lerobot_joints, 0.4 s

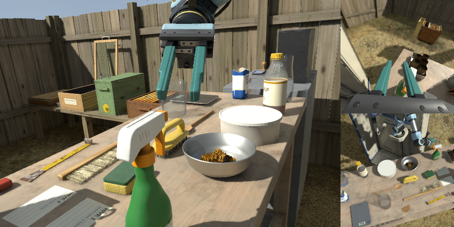R joints 16 15 -22 112 64 86 46, 611 -196 264, 36 80 -48, 92 -38 7, 30. Torso joints 640. Camera 687 107 328, -19 -94 -29, -97 22 -7
{"j1.pos": 16.5, "j2.pos": 15.0, "j3.pos": -22.3, "j4.pos": 112.3, "j5.pos": 63.6, "j6.pos": 86.2, "j7.pos": 45.9, "grip.pos": 37, "t1.pos": 640.1}

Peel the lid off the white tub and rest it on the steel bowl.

{"j1.pos": 26.1, "j2.pos": 11.3, "j3.pos": -26.4, "j4.pos": 124.8, "j5.pos": 66.3, "j6.pos": 87.2, "j7.pos": 19.0, "grip.pos": 37, "t1.pos": 640.1}
